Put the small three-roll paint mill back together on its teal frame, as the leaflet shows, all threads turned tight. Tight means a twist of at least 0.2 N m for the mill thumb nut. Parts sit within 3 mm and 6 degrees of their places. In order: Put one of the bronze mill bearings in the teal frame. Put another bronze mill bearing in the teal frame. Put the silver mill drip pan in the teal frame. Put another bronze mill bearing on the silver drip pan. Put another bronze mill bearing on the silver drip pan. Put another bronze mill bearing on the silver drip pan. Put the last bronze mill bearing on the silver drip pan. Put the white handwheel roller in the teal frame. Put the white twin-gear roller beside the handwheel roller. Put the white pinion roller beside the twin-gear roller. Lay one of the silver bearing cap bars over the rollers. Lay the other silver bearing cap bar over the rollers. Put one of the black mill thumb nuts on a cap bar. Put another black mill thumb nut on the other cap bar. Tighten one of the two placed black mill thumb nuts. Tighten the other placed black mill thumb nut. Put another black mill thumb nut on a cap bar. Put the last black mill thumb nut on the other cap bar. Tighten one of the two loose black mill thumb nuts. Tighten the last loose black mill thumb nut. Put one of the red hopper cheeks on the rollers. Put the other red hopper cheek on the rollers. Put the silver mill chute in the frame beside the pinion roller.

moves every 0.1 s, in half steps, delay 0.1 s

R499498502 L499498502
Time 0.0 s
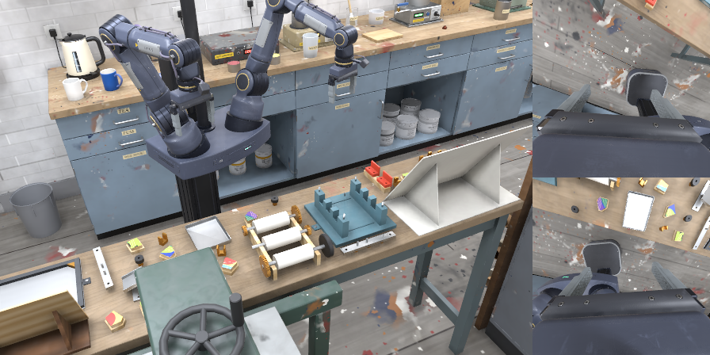C534 R440660555500600500426500433110e380600606 L566683648500600500427500432110e511602699

R497492501 L497492501
R497480501e500482500 L497478501e500482500
R496464503e499464502 L497462501e500464500
R498452504e500454500 L499452502e500454500
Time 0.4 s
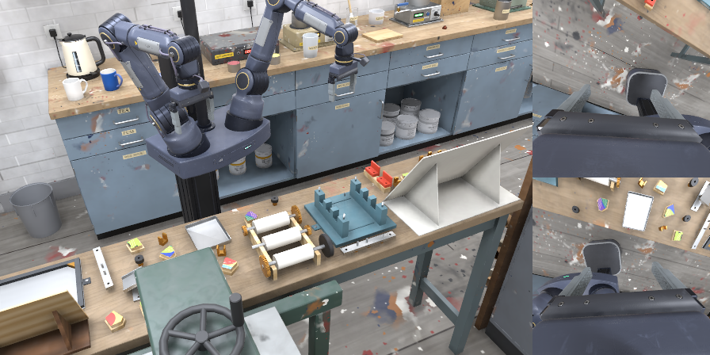C534 R440657555500600500426500433110e380599606 L566679648500600500427500432110e511601699

R499454502e500456500 L499456502e500456500
R499462502e501456498 L499462502e501458498
R497482501e500474500 L499480502e501474498
hold
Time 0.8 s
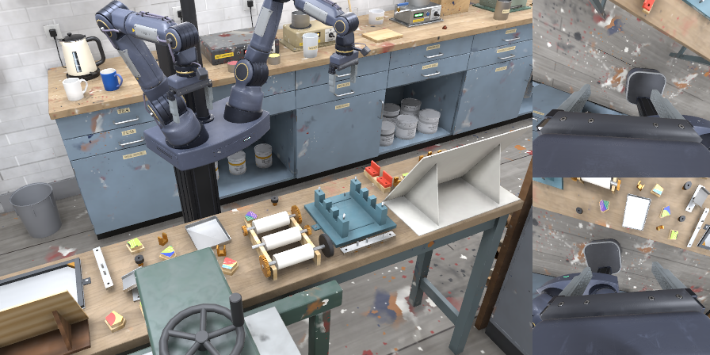C534 R440648555500600500426500433110e380589606 L566671648500600500427500432110e511591699

hold
R499496502
hold
hold
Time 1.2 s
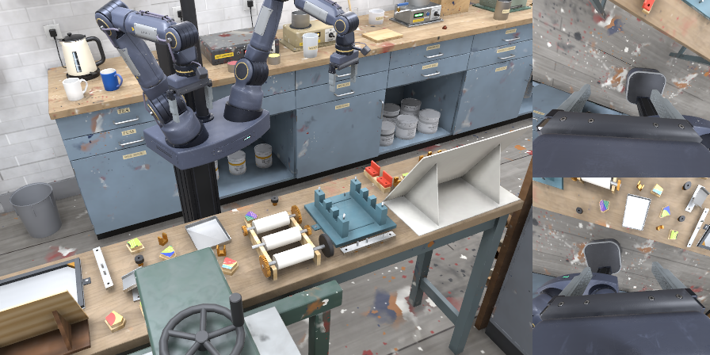C534 R440648555500600500426500433110e380588606 L566671648500600500427500432110e511590698

B504503497
B512508490
B522515481
B532521474
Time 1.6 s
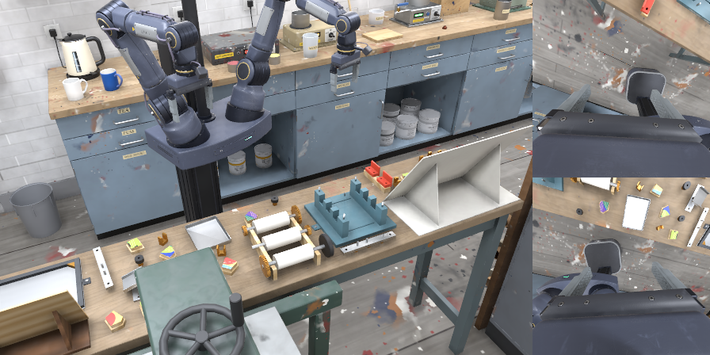C534 R441648554500600500425500434110e382588606 L569671645500600500425500434110e513590697

B541527467
B547531462
B553534456
B556535454
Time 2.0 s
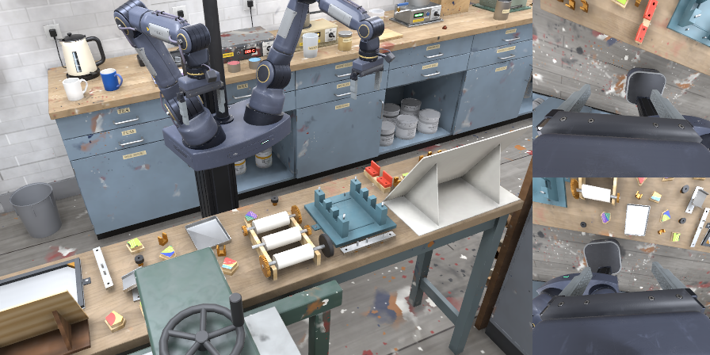C534 R451648548500600500418500442110e395588606 L587671625500600500419500441110e534590684

B557536454
B556536455
B553534457
B548531460
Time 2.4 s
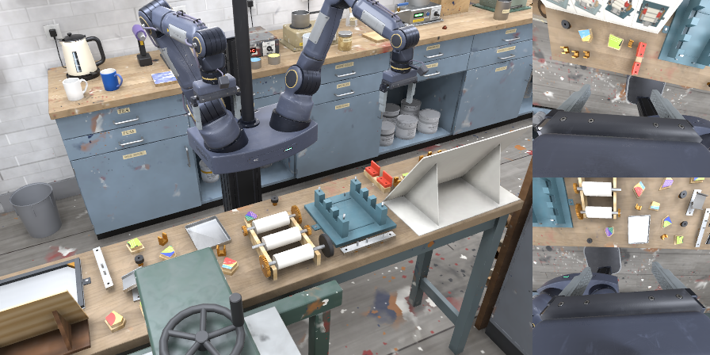C534 R462648539500600500412500453110e414588603 L607671597500600500412500452110e562590663

B541526466
B532521474
B521515482
B511508490
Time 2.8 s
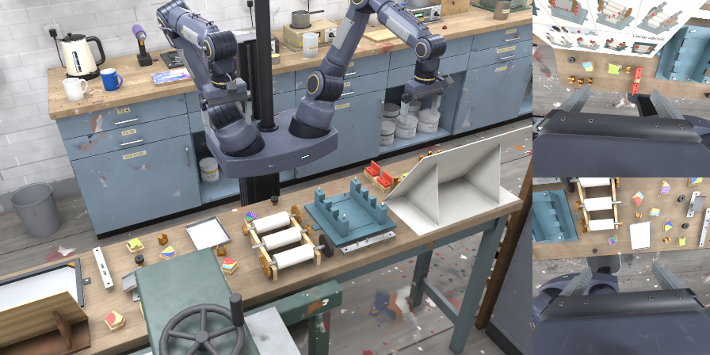C534 R468648531500600500408500461110e428588600 L618671576500600500408500461110e581590644

hold
hold
hold
hold
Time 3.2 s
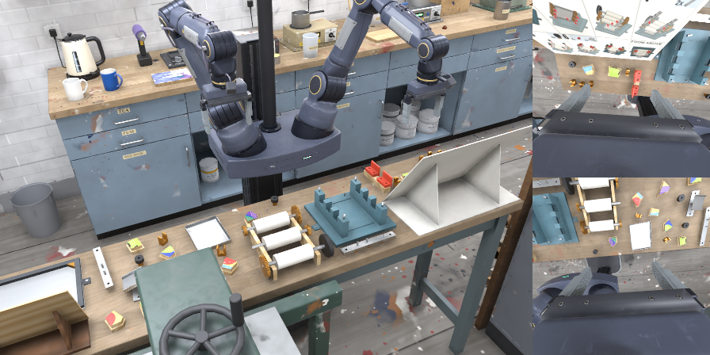C534 R468648531500600500407500463110e430588600 L618671574500600500408500462110e584590641

hold
hold
hold
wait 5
L497498504
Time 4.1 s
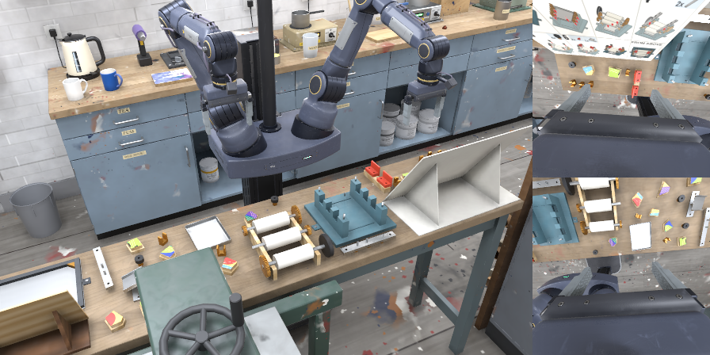C534 R469648531500600500407500462110e430588599 L619671574500600500408500462110e584590641

hold
hold
hold
R484518498500506500460 L510514518500500500460
R467540493500512500460 L521534535500500500460
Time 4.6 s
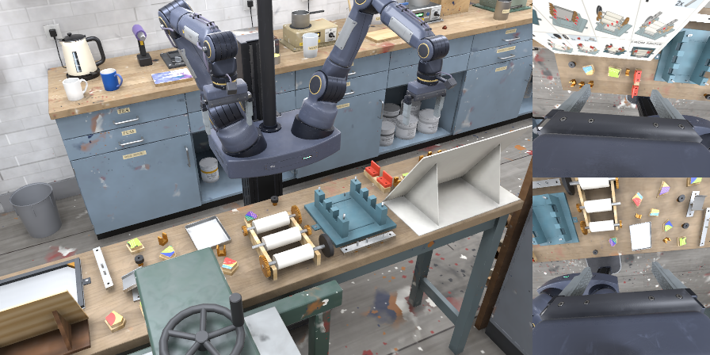C534 R468648531500600500407500462110e430588599 L619671574500600500408500462110e584590641

R449558489500520500460 L531552551500500500460
R439570487500528500500 L540562560500500500460
R435576487498530500460 L543566563500500500460
R434580484498532500460 L545570567500500500460
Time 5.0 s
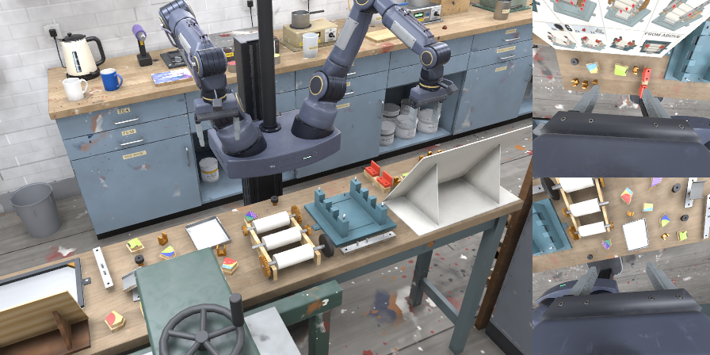C534 R459659528500600500403500475083e430588600 L625681583500600500408500462071e585591642

R434578484500532500460 L543570567500502498460
R434576484500530500460 L541568565498502498473
R433580486500530500500 L543568565
R434578484498530500500 L543566565500500500500
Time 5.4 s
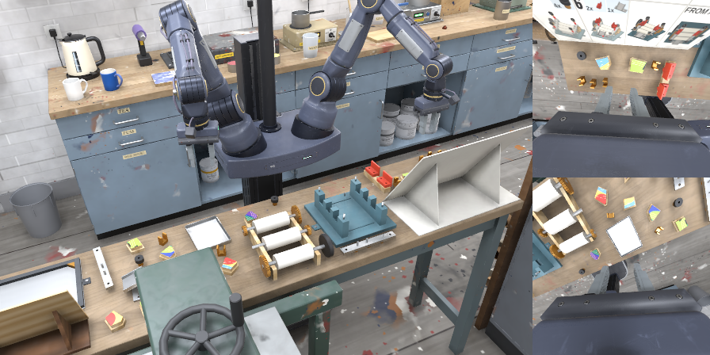C534 R446676524500600501400500498037e431589596 L634696597500600500407500463026e588592641

R436576485498530502500 L541568563
R434578484500532502500 L541572565
R436576485500532500500 L540570560
R434578484498532500500 L538568558
